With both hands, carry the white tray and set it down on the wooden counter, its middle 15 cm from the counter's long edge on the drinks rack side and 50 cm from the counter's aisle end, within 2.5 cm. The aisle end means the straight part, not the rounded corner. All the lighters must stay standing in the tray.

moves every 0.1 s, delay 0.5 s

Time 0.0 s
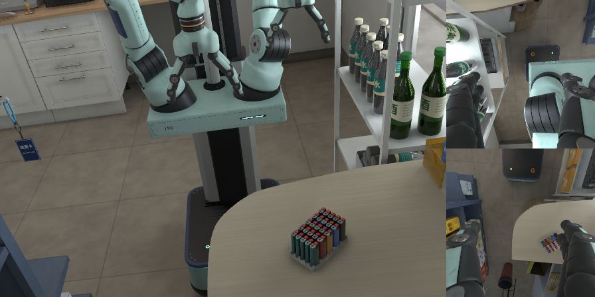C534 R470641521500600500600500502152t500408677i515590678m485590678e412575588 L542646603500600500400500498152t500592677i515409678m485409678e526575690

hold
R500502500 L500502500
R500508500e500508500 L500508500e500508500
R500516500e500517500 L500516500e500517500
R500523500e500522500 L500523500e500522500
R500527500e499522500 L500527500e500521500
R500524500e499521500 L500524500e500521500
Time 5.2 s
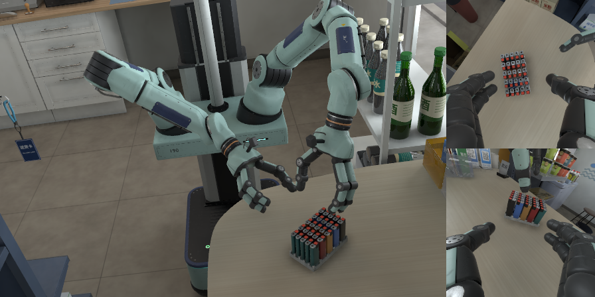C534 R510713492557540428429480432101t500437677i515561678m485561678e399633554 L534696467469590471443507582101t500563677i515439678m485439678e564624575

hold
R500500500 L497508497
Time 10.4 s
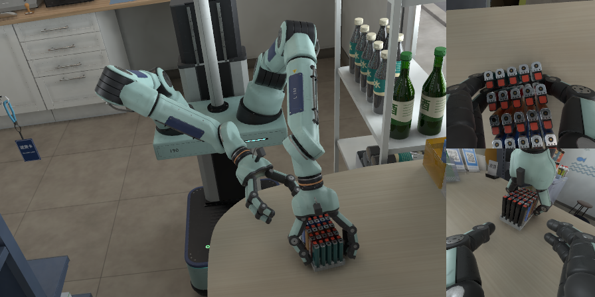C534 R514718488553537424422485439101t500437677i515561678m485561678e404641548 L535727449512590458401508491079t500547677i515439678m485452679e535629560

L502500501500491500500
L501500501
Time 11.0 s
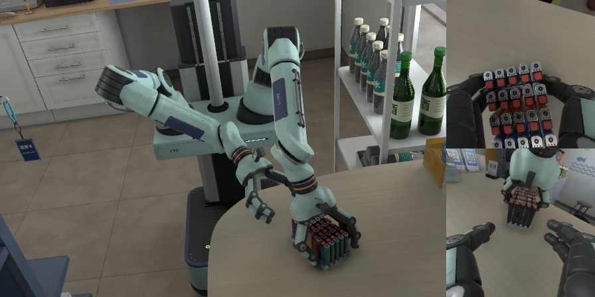C534 R514718488553537424422485439101t500437677i515561678m485561678e404641549 L538727451526590465411509455079t500547677i515439678m485452679e524630558

R519510474500501500500
R522510471
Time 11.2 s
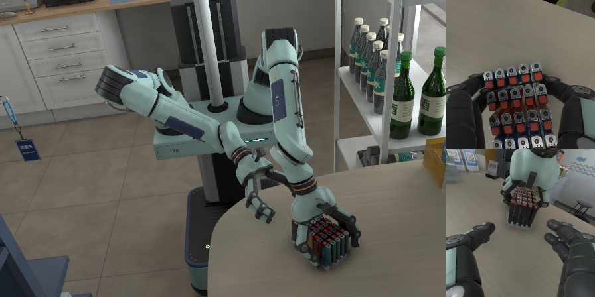C534 R514718488553537424422485439101t500437677i515561678m485561678e404641549 L539727451527590466413508452079t500547677i515439678m485452679e524631557

R523511469500501500500
R522512470
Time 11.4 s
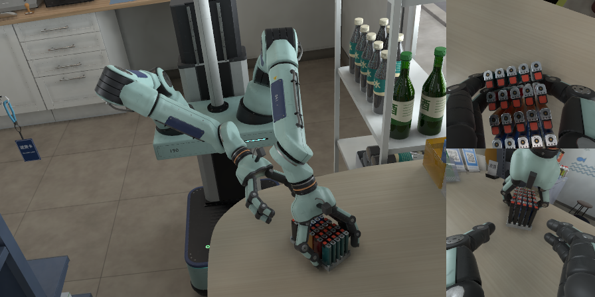C534 R514718488553537424422485439101t500437677i515561678m485561678e404641548 L539727451528590466413508452079t500547677i515439678m485452679e524631557

R518511474
R514509480
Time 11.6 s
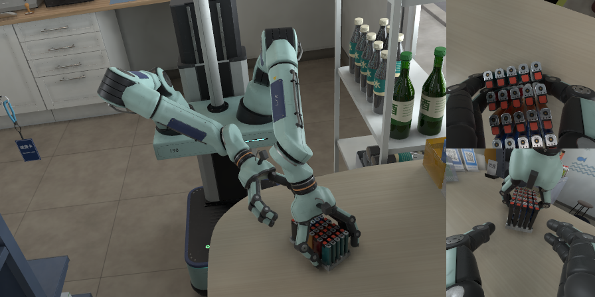C534 R516719485553538424422485439101t500437677i515561678m485561678e407643547 L539727451528590466413508452079t500547676i515439678m485452679e523631557

R509506486
R506505492
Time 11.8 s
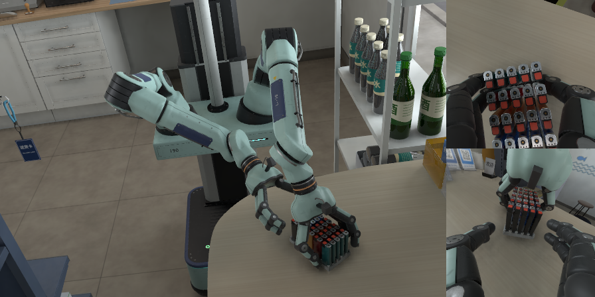C534 R521722478552538423421485440101t500437677i515561678m485561678e412647546 L539727451528590466413508452079t500547677i515439678m485452679e523631557

R503502496
hold
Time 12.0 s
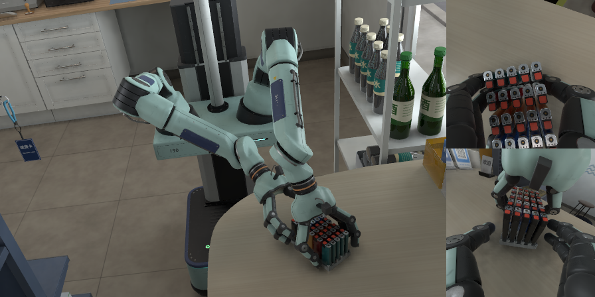C534 R526724471551538423421485440101t500437677i515561678m485561678e417651544 L539727451528590466413508452079t500547676i515439678m485452679e523631557

R500500500
hold
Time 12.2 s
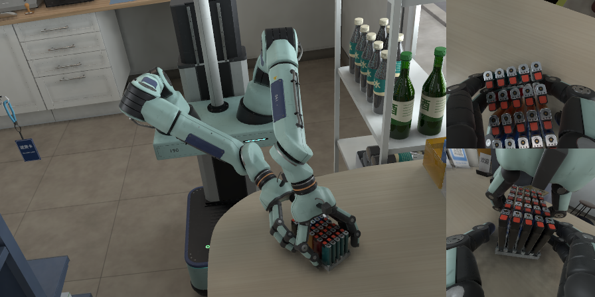C534 R529726467551538423421485440101t500437677i515561678m485561678e420654543 L539727451528590466413508452079t500547677i515439678m485452679e523631557

Rt500511500m500489500
Rt500513500m500484500
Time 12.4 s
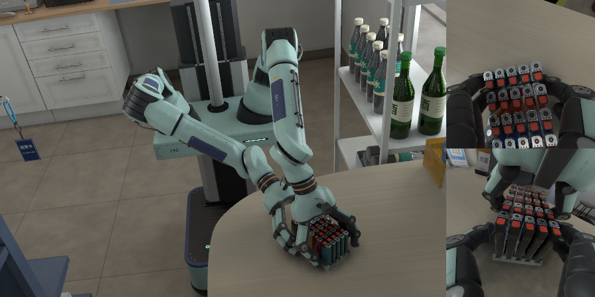C534 R530727465551538423421485440101t500437677i515561678m485561678e422656543 L539727451528590466413508452079t500547677i515439678m485452679e523631557

Rt500512500m500485500
Rm500488500
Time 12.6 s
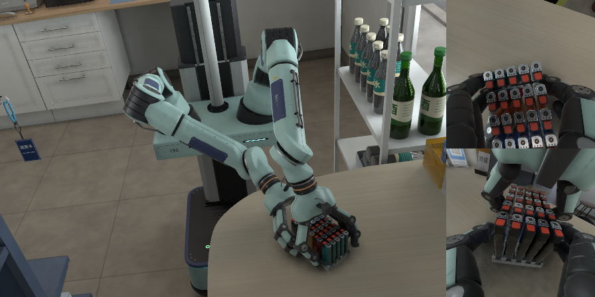C534 R530728465551538423421485440101t500437677i515561678m485561678e422656543 L539727451528590466413508452079t500547677i515439678m485452679e523631557

Rt500503500m500488500
Rt500506499m500487499
Rt500509498m500485498
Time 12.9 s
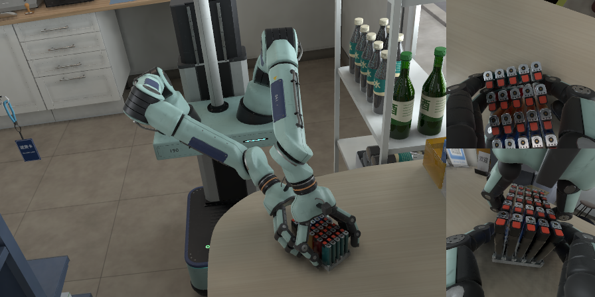C534 R530728465551538423421485440093t500443677i515561678m485556678e422656543 L539727451528590466413508452079t500547677i515439678m485452679e524631557

Rt500512497m500485498
Rt500513497
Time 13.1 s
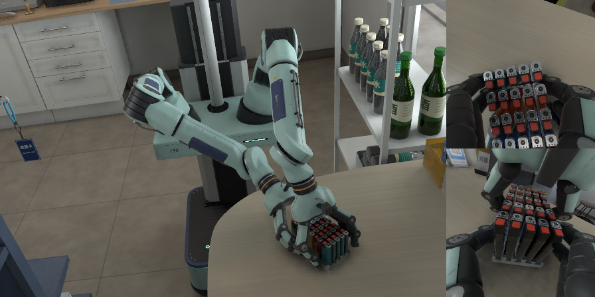C534 R530728464551537423421485440082t500450677i515561678m485548678e422656543 L539727451528590466413508452079t500547676i515439678m485452679e523631557

Rt500514498
Rt500514498
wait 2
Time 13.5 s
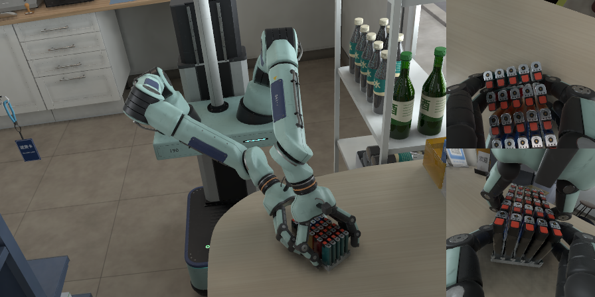C534 R530728464551537423421485440081t500450677i515561678m485546679e422656543 L539727451528590466413509452079t500547676i515439678m485452679e524631557

R500497500 L500497500
R500494500 L500495500
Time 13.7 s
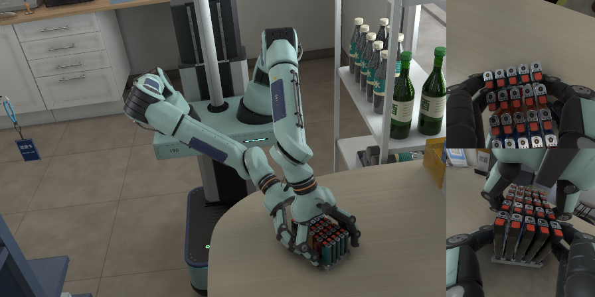C534 R530728464551537423421485440080t500451676i515561678m485546679e422656543 L539727451528590466413508452079t500547676i515439678m485452679e524631557

R500491500 L500492500
R500490500 L500491500
L500493500
R499496500
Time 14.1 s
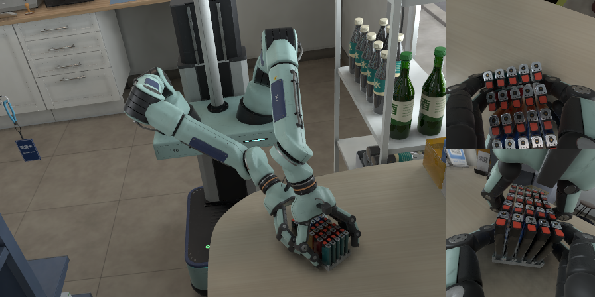C534 R530728465551537423421485441080t500452676i515561678m485547679e422656543 L539727451528590466413508452079t500547676i515439678m485452679e524631557

hold
hold
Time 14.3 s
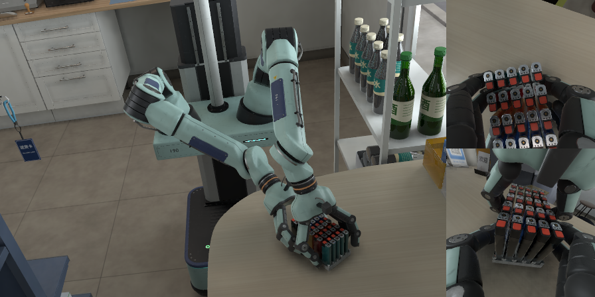C534 R531727464551538423421485440080t500452676i515561678m485547679e422656543 L539726451528590466413509452079t500547677i515439678m485452679e524631557

R500499501
hold
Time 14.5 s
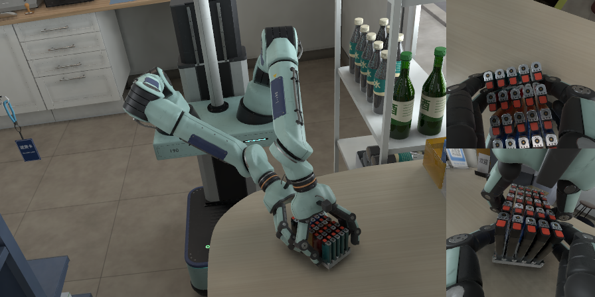C534 R531725464551538423421485440080t500452676i515561678m485547679e422654543 L539724451528590466413508452079t500547677i515439678m485452679e524630558

R501497502500498500500 L502498502500498500500
R503494505500496500500 L505494506500496500500
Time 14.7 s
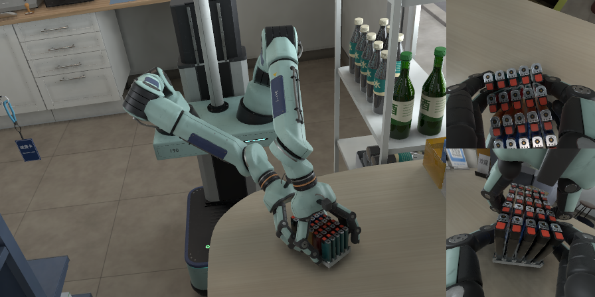C534 R530725464551538423421485440080t500452676i515561678m485547679e422654544 L539724451528590466413508452079t500547677i515439678m485452679e524630558

R506490509500493500500 L510490511500493500500
R509489512500490500500 L514489516500490500500
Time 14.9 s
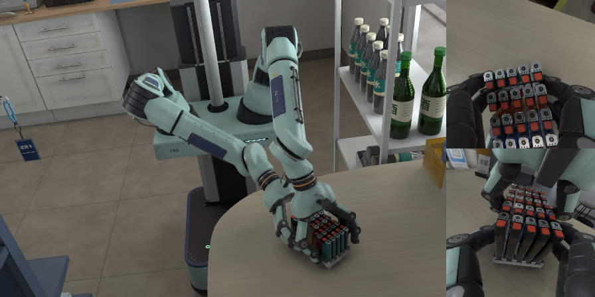C534 R530724464551538423421485440080t500452676i515561678m485547679e422654544 L539724451528590466413508452079t500547677i515439678m485452679e524630558

R511488514500487500500 L517489519500487500500
R512489516500485499500 L519489521500485500500
R514489517500484499500 L521490523500484500500
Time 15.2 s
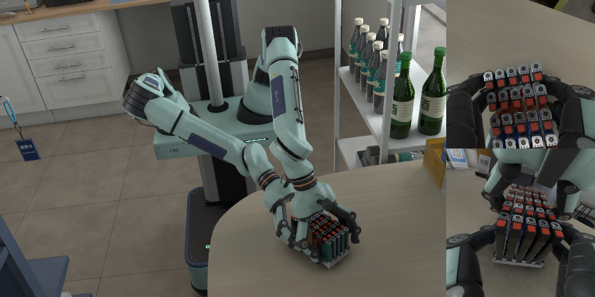C534 R531724465552538423422485440079t500452676i515561678m485547679e422653544 L539724451528590466413509451079t500547677i515439678m485452679e523630558

R514491516500483500500 L521491524500484500500
R515492517500483500500 L521493524501484500500
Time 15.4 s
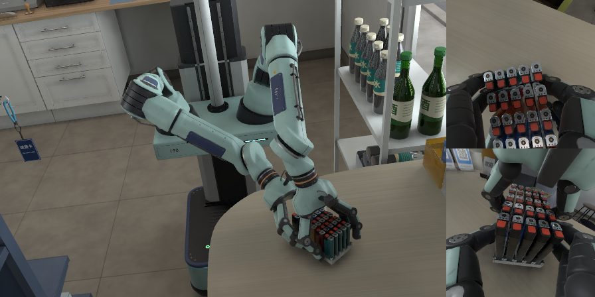C534 R532722466555538426425485436079t500452676i515561678m485547679e421652544 L541722454530590468416509447079t500547677i515439678m485452679e523628559

R515494516501484500500 L521494524501484500500e504493506
R516494516501484500500 L521494524501484499500e504493506
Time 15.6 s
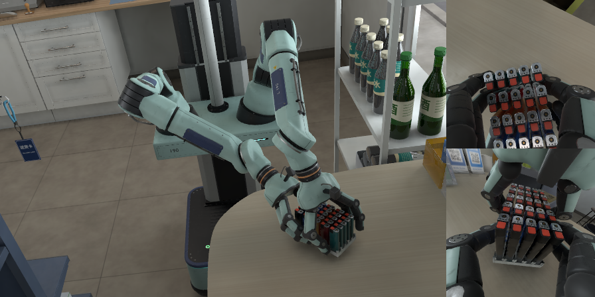C534 R535720469562538431431485430079t500452676i515561678m485547679e419651544 L545720457532590470421508439079t500547677i515439678m485452679e523625561

R516495516500483499500 L521496524500484500500
R516496515500483499500 L520496523500485500500
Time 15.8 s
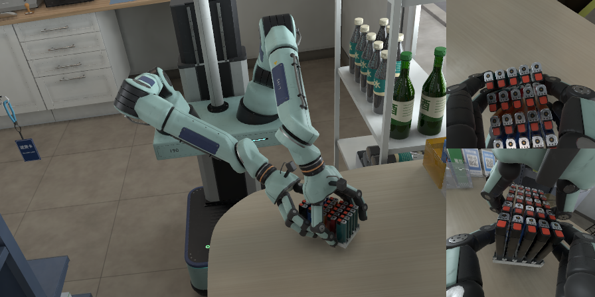C534 R538718473569537438439485422079t500452676i515561678m485547679e416651544 L549717462535590474429508430079t500547677i515439678m485452679e523623563

R517497515500484499500 L520497524501484500500
R518497515500484500500 L521498524501484500500
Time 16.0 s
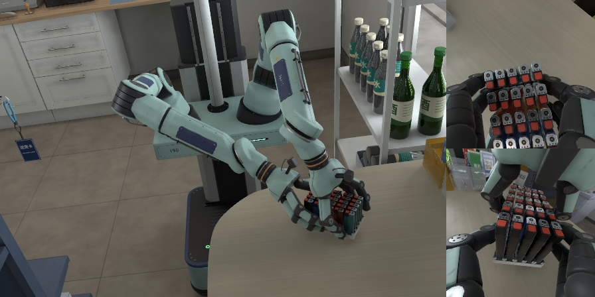C534 R541717477576538447449485415079t500452676i515561678m485547679e414652543 L554716468538590478437508422080t500547677i515439678m485452679e523621565

R518499515500484500500 L520499524500484500500
R518499514501484499500 L520500524500484499500
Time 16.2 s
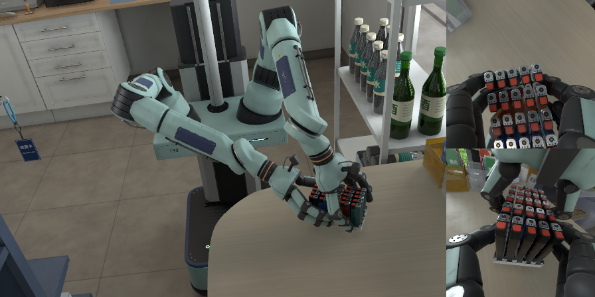C534 R545716480582538457459485410079t500452676i515561678m485547679e413654543 L559715473541590484447508415080t500547677i515439678m485452679e525619567

R519501514501484499500 L520501524501484500500
R519502515500484500500 L520503524501484500500
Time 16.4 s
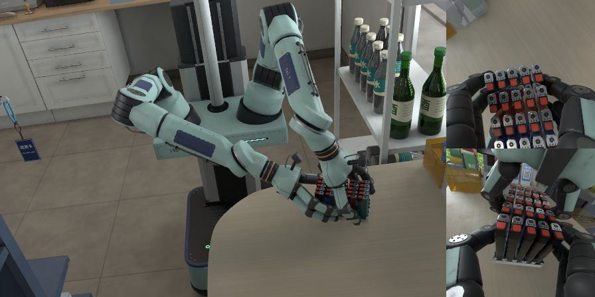C534 R549715484587538467471485406079t500452676i515561678m485547679e413658541 L563714478542590488457508410080t500547677i515439678m485452679e525618568

R520504515500484500500 L520505524501484500500
R519506514500485499500 L519507523501485499500
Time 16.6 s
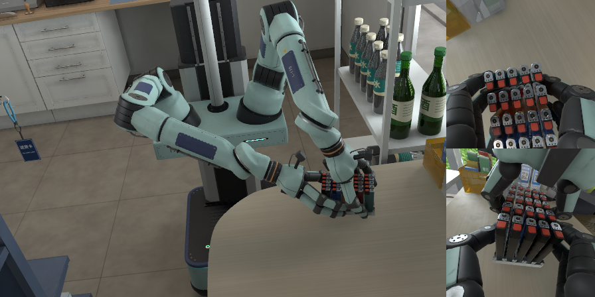C534 R553714487590538477482485403079t500452676i515561678m485547679e414661540 L568714483543590493468508406080t500547677i515439678m485452679e526617569

R518511512500486500500 L517510521500487499500
R515514511500489500500 L514514517500489500500
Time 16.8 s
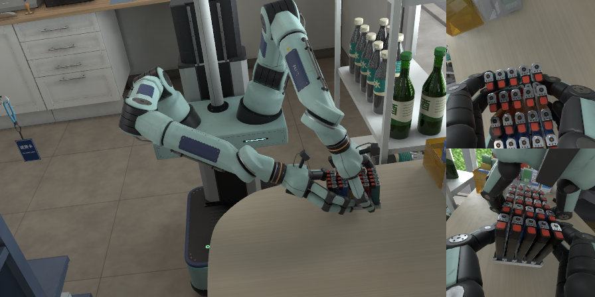C534 R557715491592538488493485401079t500452676i515561678m485547679e417665539 L572714488544590498480508402080t500547677i515439678m485452679e527616570

R511516509500492500500 L510517513500491500500
R507517505500495500500 L506517509501495500500
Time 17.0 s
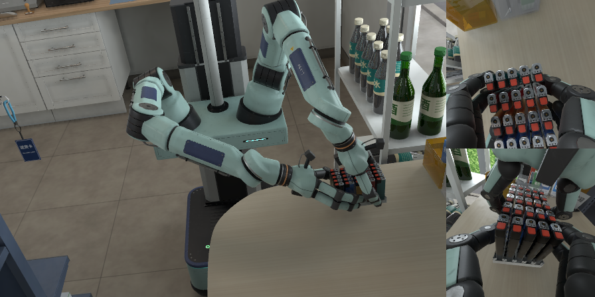C534 R561715494593538499505485401079t500452676i515561678m485547679e422669539 L577715494543590504492508401080t500547677i515439678m485452679e528616570

R504516502501497500500 L503516504500498500500
R501512501 L501512502500499500500
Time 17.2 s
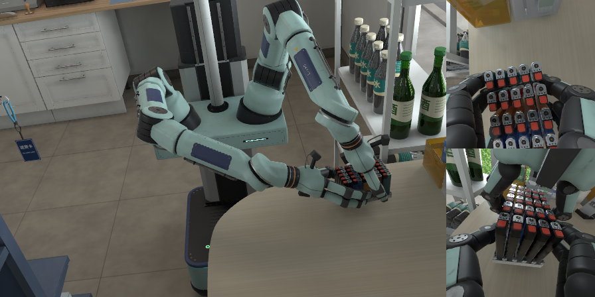C534 R565717497592538510517485403079t500452676i515561678m485547679e429674539 L581716499543590509503509400080t500547677i515439678m485452679e529616570

R500508501 L500508501
R499503500
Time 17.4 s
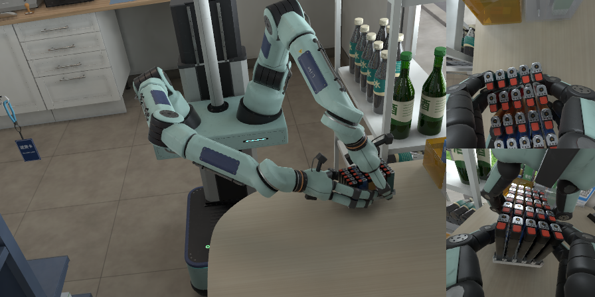C534 R569720500591538518525485404079t500452676i515561678m485547679e436678540 L584719503542590512512508401080t500547677i515439678m485452679e530617569

L500501500
R500501500500500500500
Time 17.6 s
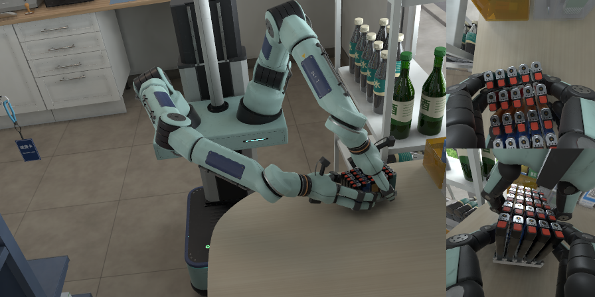C534 R570724501590538522529485406079t500452676i515561678m485547679e440682541 L586723505541590515516509402080t500548677i515439678m485452679e530618568

L500500500
hold
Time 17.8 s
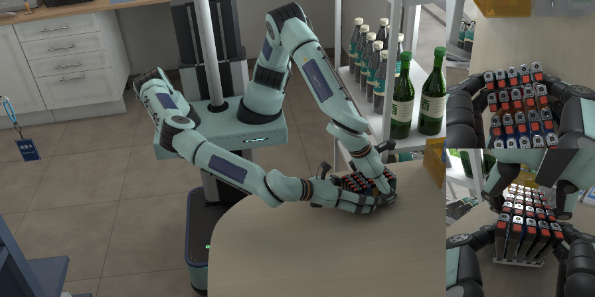C534 R571727501590538523530486406079t500452676i515561678m485547679e442685542 L586726505541590515517509402080t500548677i515439678m485452679e530619567

Rt500500501m500496500 Lt500501500m500508499
Rt500499500m500499500 Lt500499500m500500501
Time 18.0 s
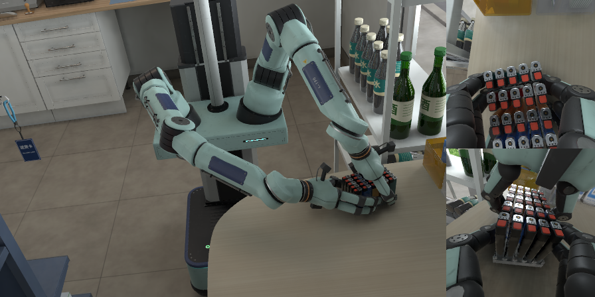C534 R571727501590537523530486406079t500452676i515561678m485548679e441685542 L586727505541590515517509402080t500547677i515439678m485452679e530620566

R500500500i500501500m500501500 L500499500t500501500m500499500
R500499501 L500498500i500499500m500499500
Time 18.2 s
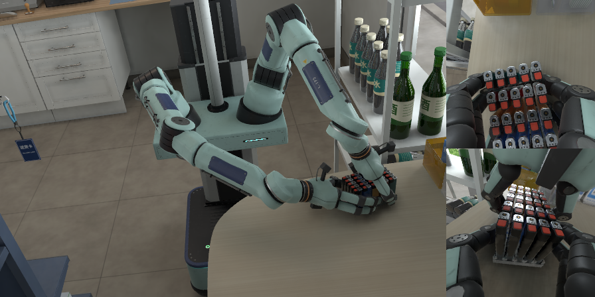C534 R571727501590537523530485406079t500452676i515561678m485548679e441685542 L586727505541590515517509402080t500547677i515439678m485452679e530620566

R498497500t500500499i500502500m500501500 L499496500i500498500m500499500
R493495498t500499500i500502500m500501500 L496491499t500501500i500497500m500499500
R487492497t500495500i500505500m500505500 L493485497t500505500i500494500m500495500
R481490495t500488501i500508500m500511500 L490479497t500512500i500492500m500490499
R476487494t500486501i500510500m500513500 L488472496t500514500i500490500m500488499
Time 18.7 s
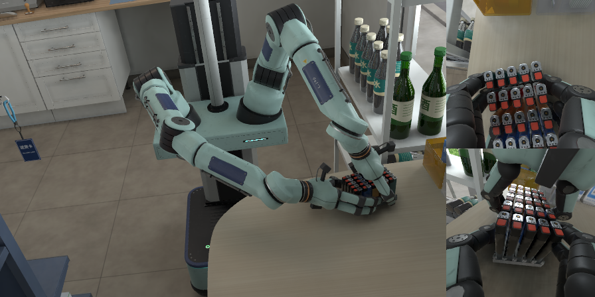C534 R571728501590537523530486406082t500450676i515561678m485549679e441685542 L586727505541590515517509402082t500549677i515439678m485451679e530620566

R472482493t500486500i500511500m500512499 L487466495t500514500i500489500m500487500
R469479492t500490500i500509500m500510499 L486462495t500511500i500490500m500489500
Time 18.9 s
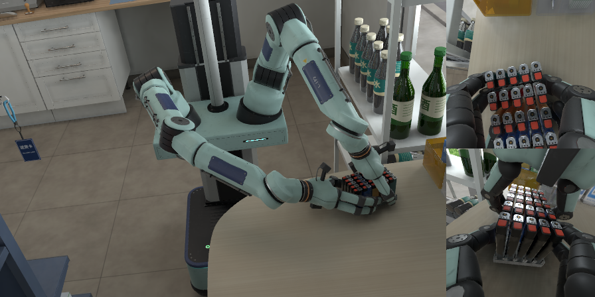C534 R570727501590538523530486406083t500451676i515562678m485550679e441685542 L586726505541590515517509402083t500550677i515438678m485450679e530620567

R469478492i500505500 L486461495i500495500
R470477492t500497500i500501500 L487460495t500503500i500499500
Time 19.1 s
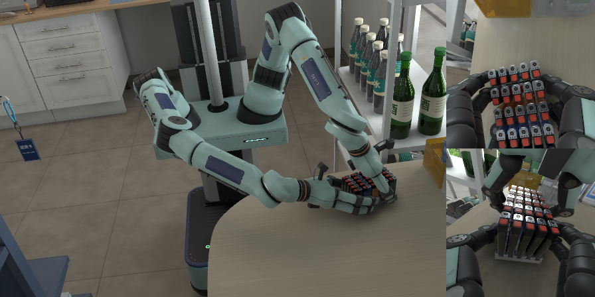C534 R568726501590538523530486406086t500449676i515564678m485551679e438683541 L585723505541590515517509402086t500551677i515436678m485449679e529618568

R471477492i500499500 L487460495i500502500
R475480493i500498500 L489466496i500503500
